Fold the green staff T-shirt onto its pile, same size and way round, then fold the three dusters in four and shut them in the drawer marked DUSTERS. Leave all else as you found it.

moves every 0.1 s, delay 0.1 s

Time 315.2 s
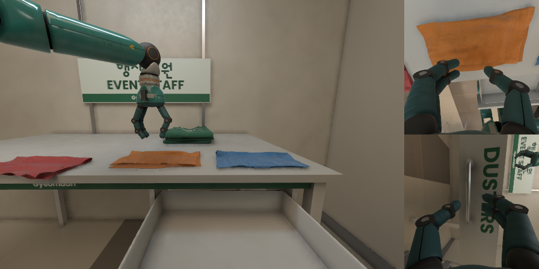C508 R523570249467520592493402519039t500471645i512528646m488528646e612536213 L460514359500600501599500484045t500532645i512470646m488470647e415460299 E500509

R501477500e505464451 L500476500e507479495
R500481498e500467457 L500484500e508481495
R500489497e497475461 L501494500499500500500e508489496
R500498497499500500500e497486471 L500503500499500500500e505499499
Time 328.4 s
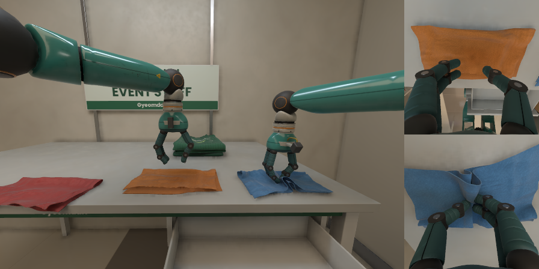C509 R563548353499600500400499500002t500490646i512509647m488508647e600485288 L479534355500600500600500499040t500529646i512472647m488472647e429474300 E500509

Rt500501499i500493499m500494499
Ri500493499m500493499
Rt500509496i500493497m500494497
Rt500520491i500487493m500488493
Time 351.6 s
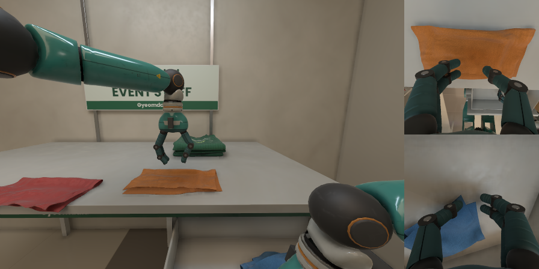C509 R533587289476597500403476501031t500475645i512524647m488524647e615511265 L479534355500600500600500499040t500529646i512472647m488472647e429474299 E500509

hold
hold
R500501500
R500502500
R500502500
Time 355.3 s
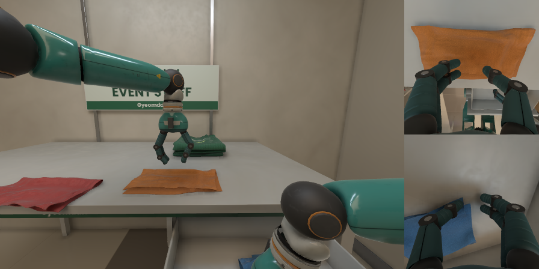C509 R525588294476597500403476501032t500475646i512524647m488524647e608514270 L479534355500600500600500499040t500529646i512472647m488472647e429474299 E500509

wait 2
R500501502t500499500
R500501503
R500501505
R500500506
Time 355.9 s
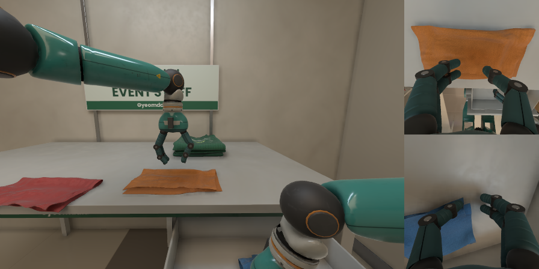C509 R525588295476597500403476501031t500475645i512524647m488524647e608514270 L479534355500600500600500499040t500529646i512472647m488472647e429474299 E500509

R499500507
R499501508
R499501508
R500500507
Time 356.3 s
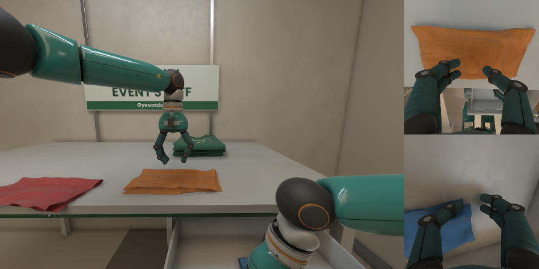C509 R525588298476597500403476501032t500475645i512524647m488524647e606513271 L479534355500600500600500499040t500529646i512472647m488472647e429474299 E500509

R500500507
R500501507
R499501507
R500500507
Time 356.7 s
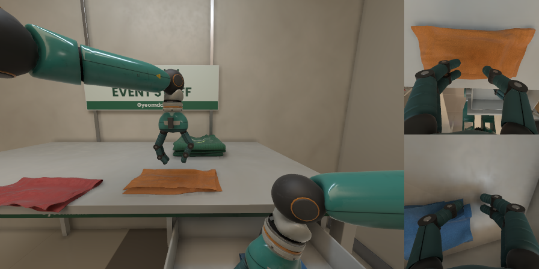C509 R525588301476597500403476501032t500475645i512524647m488524647e605513272 L479534355500600500600500499040t500529646i512472647m488472647e429474299 E500509

R500500506
hold
R500501501
hold
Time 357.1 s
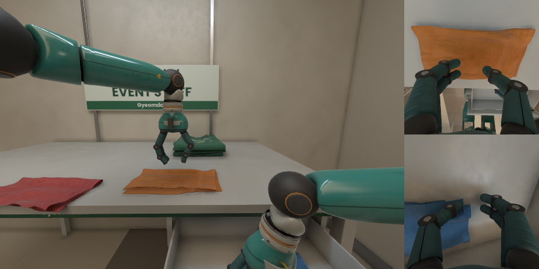C509 R525588303476597500403476501032t500475645i512524647m488524647e605513273 L479534355500600500600500499040t500529646i512472647m488472647e429474299 E500509

hold
R500496500
R500491500
R500485501t500501500
R500482501t500501500i500501500m500501500
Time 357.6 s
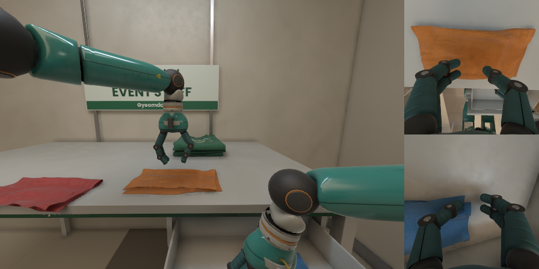C509 R525585303476597500403476501032t500474646i512524647m488524647e606511273 L479534355500600500600500499040t500529646i512472647m488472647e429474299 E500509

R504479501501500499500
R509478501501500497500
R517477503502500496500t500499500
R523478504502500496500
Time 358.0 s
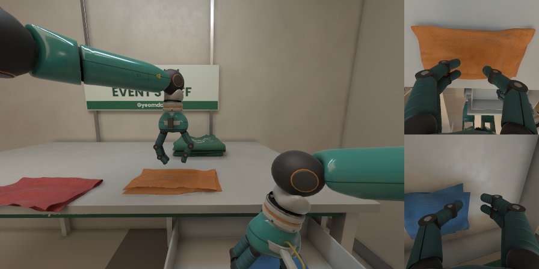C509 R529575303480598502402480500032t500475646i512524647m488524647e609506274 L479534355500600500600500499040t500529646i512472647m488472647e429474299 E500509

R528478504502500496500
R529479504501500496500
R528480505501500496500e516476495
R526480505502500496500t500499500i500501500m500501500
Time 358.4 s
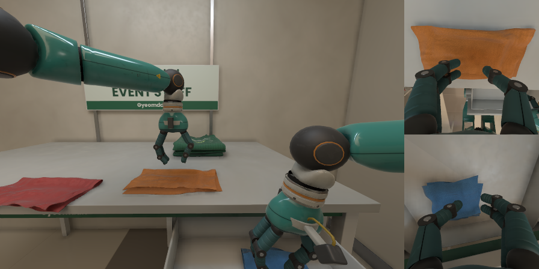C509 R540567305485599504401485500033t500474646i512524647m488524647e617496271 L479534355500600500600500499040t500529646i512472647m488472647e429474299 E500509

R526480505502500496500
R526481505501500497500
R526481505501500497500
R526481505502500497500
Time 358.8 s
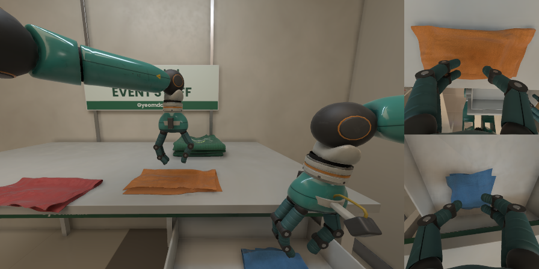C509 R551559307490599507401490500035t500473646i512525647m488525647e623488267 L479534355500600500600500499040t500529646i512472647m488472647e429474299 E500509

R525482505502500497500
R524484505501500497500
R521486504501501497500
R518489504501501497500
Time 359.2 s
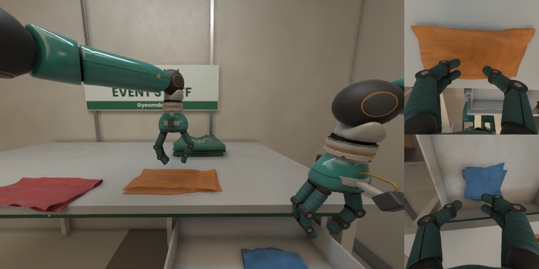C509 R563550310495599510400495500035t500473646i512525647m488525647e628481263 L479534355500600500600500499040t500529646i512472647m488472647e429474299 E500509

R513492503
R509494502500500499500
R505497501
hold
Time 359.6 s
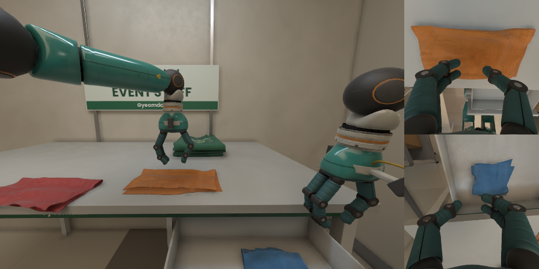C509 R567548310496599510400496500035t500473646i512525647m488525647e629478261 L479534355500600500600500499040t500529646i512472647m488472647e429474299 E500509

hold
R502496501 L500502500
R504492501 L500505500
R507486503 L500507500
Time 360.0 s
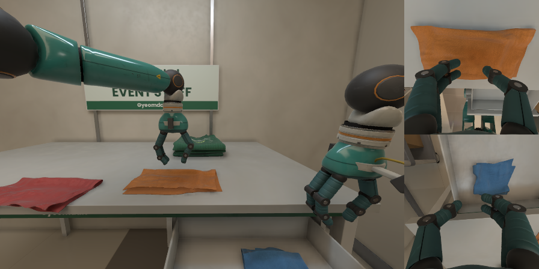C509 R568546311496599510400496500035t500473646i512525647m488525647e630477260 L479535355500600500600500499040t500529646i512472647m488472647e429474299 E500509

R510483504 L500509500
R513480507 L500510500
R516479508 L500512500
R518480509 L500512500500499501500
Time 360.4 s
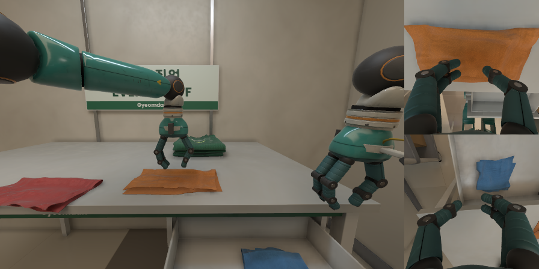C509 R574538313496599510400496500035t500473646i512525647m488525647e631472258 L479539355500600500600500499040t500529646i512472647m488472647e430476299 E500509

R518483510 L500511500
R518486512500500499500 L500509501
R519488513 L500509500
R520489515500500499500 L500509500
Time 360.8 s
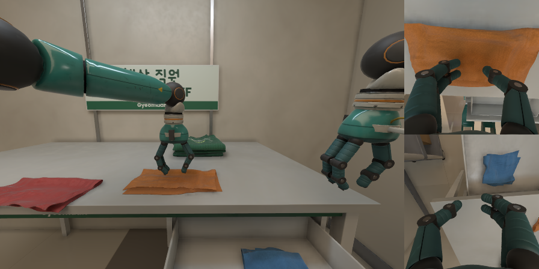C509 R582531318497599510400497500035t500473646i512525647m488525647e632468256 L479544355499600500600501500040t500529646i512472647m488472647e431479299 E500509

R521490516500500499500 L500509500
R522491518500500498500 L500508500
R522493518 L500507500
R519495517 L500506500
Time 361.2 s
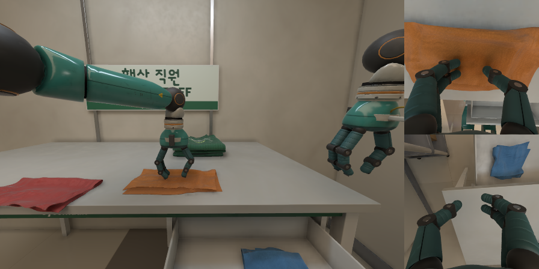C509 R591527326499599510400499500035t500473646i512525647m488525647e632468257 L479547355499600500600501500040t500529646i512472647m488472647e431480299 E500509

R517497515 L500505500
R513499512500500499500 L500503500
R510499508
R505500504 L500501500
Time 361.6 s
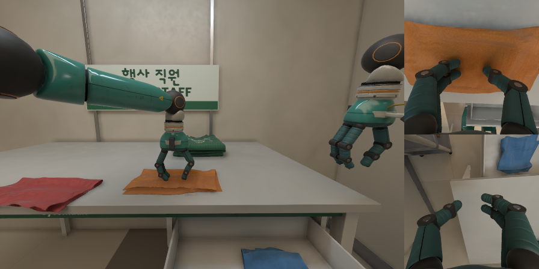C509 R597527331500600510400500500035t500473646i512525647m488525647e631468258 L479549355499600500600501500040t500529646i512472647m488472647e431481299 E500509

hold
hold
hold
L500501500
L500502500
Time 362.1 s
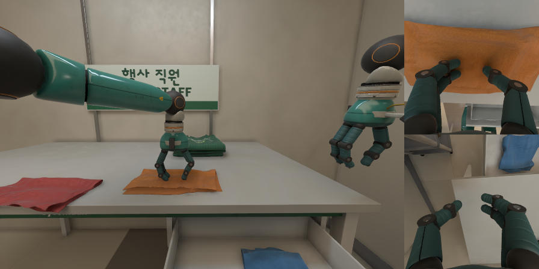C509 R597527331500600510400500500035t500473646i512525647m488525647e631468259 L479549355499600500600501500040t500529646i512472647m488472647e431481299 E500509

L500503500
hold
L500502500
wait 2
Lt500495500i500506500m500505500
hold
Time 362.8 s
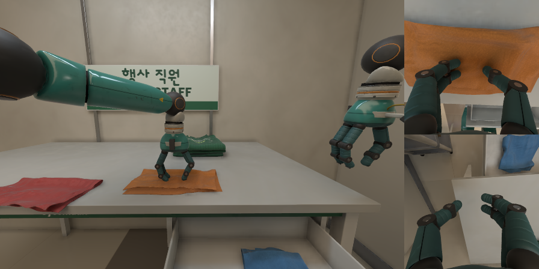C509 R597527331500600510400500500035t500473646i512525647m488525647e631468259 L479550355499600500600501500039t500528646i512473647m488473647e431482299 E500509

Lt500495500m500505500
Lt500495500i500506500m500505500
Lt500495500i500505500m500505500
Lt500495500i500505500m500505500
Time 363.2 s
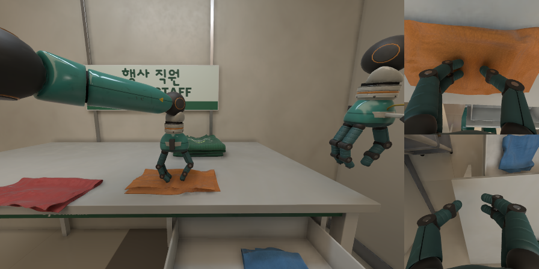C509 R597527331500600510400500500035t500473646i512525647m488525647e631468259 L479550355499600501600501500026t500522646i512479647m488479646e431482299 E500509

Lt500495500i500505500m500505500
Lt500495500i500505500m500505500
Lt500495500i500505500m500504500
Lt500495500i500505500m500504500
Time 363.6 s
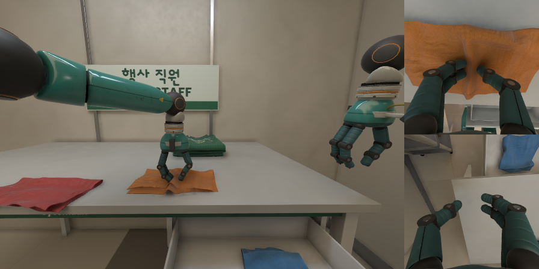C509 R597527331500600510400500500035t500473646i512525647m488525647e631468259 L479550355499600501600501500015t500516646i512484647m488484646e431482299 E500509

Lt500495500i500505500m500504500
Lt500495500i500505500m500504500
Lt500495500i500505500m500504500
Lt500494500i500505500m500505500
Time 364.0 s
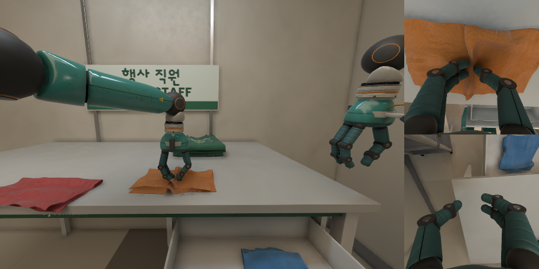C509 R597527331500599510400500500035t500473646i512525647m488525647e631468259 L479550355499600501600501500006t500512646i512489647m488488647e431482299 E500509

Lt500494500i500506500m500505500
R500500501 Lt500494500i500506500m500506500
Lt500498499i500507499m500507499
Li500508499m500505499
Lt500490496i500507497m500507497
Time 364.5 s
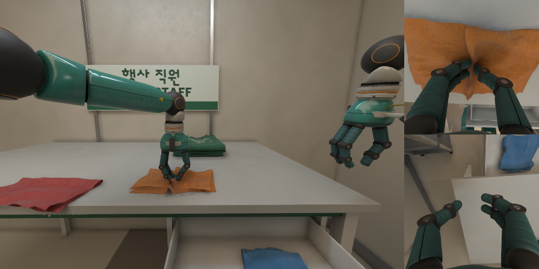C509 R597527332500599510400500500035t500473646i512525647m488525647e631468259 L479549355499600501600501500003t500511647i512492648m488490648e431482299 E500509

L500503500t500479491i500514493m500514494
Lt500471484i500520489m500520490
Lt500470482i500523487m500522488
hold
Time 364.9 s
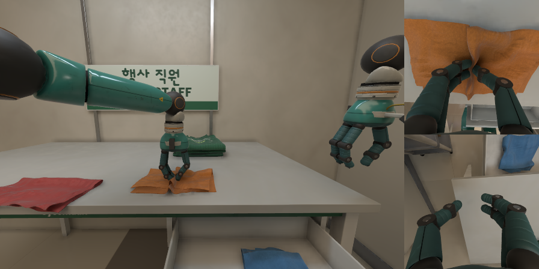C509 R597527332500599510400500500035t500473646i512525647m488525647e631468259 L479549355499600501600501500000t500508646i512492648m488492647e431482299 E500509

R500500500 Lm500521489
hold
hold
Lt500472483
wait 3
L500501500
L500499500
L500496500
L500493500
L500490500
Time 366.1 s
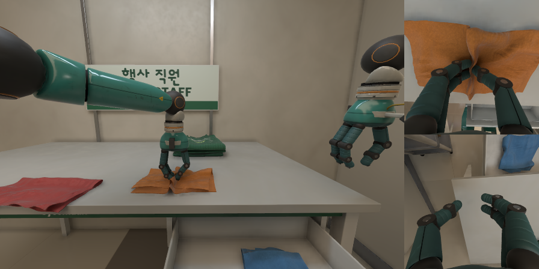C509 R597527331500600510400500500035t500473646i512525647m488525647e631468259 L479548355499600500600501500000t500508646i512492648m488492647e431481299 E500509

L500488500
L500486499
L501485499499500499500
L501485500
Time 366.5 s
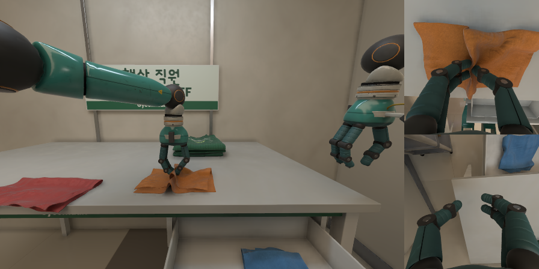C509 R597526331500599510400500500035t500473646i512525647m488525647e631468259 L479543355499600500600501500000t500508646i512492648m488492647e430478299 E500509

L500484501
L499484500
L500484500
L500484500
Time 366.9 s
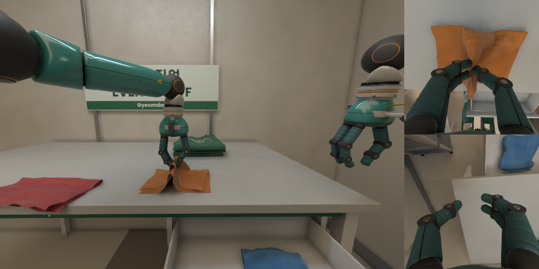C509 R597526331500599510400500500035t500473646i512525647m488525647e631468259 L479536355500600500600500500000t500508646i512492648m488492647e430474299 E500509

L500484500
L500485500
L500484500
L500484500
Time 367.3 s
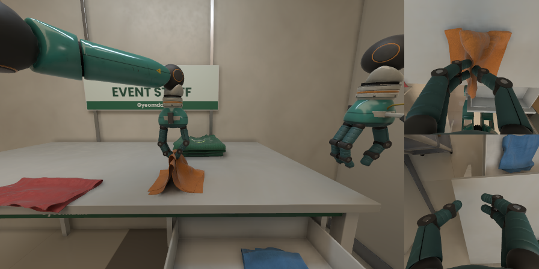C509 R597527331500600510400500500035t500473646i512525647m488525647e631468259 L479529355500600500600500500000t500508646i512492648m488493647e430471299 E500509

L500484499
L500484499
L500484500
L500485500
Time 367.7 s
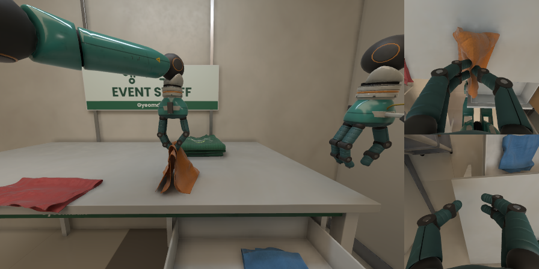C509 R597527331500600510400500500035t500473646i512525647m488525647e631468259 L479522355500600500600500500000t500508646i512492648m488493647e430467299 E500509

L500485500
L500485500
L500487500
L500490500
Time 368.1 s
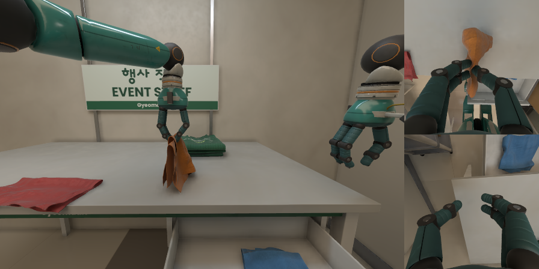C509 R597527331500599510400500500035t500473646i512525647m488525647e631468259 L479515355500600500600500500000t500508646i512492648m488493647e430464299 E500509

L500492500
L500494500
L500495500
hold
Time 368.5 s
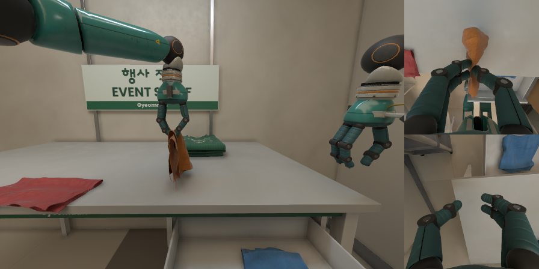C509 R597527331500600510400500500035t500473646i512525647m488525647e631468259 L479512355500600500600500500000t500508646i512492648m488493647e431462299 E500509

hold
hold
hold
hold
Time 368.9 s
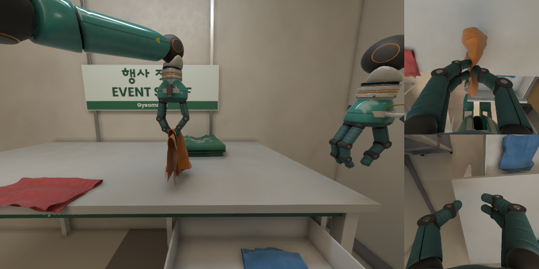C509 R597527331500600510400500500035t500473646i512525647m488525647e631468259 L479512355500600500600500500000t500508646i512492648m488493647e431462299 E500509

hold
hold
hold
hold
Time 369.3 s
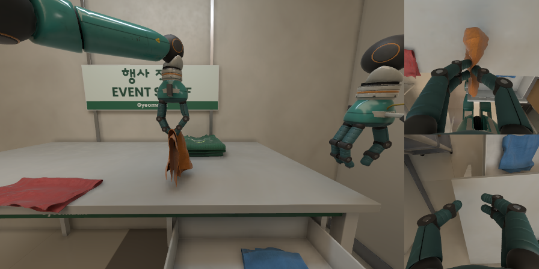C509 R597527331500600510400500500035t500473646i512525647m488525647e631468259 L479512355500600500600500500000t500508646i512492648m488493647e431462299 E500509

hold
hold
hold
hold
